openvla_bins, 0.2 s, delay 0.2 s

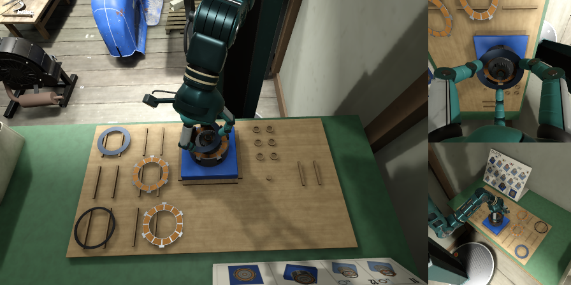R -30 -25 550, 0 47 89, 48 -78 41, 76, tips 0 -44 152, 42 24 153, -41 24 152. Base. Camera 1450, -1 -46 -89

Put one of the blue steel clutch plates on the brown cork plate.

128 128 129 128 128 128 106 128 128 128 128 128 128 128 128 128 128 128 128
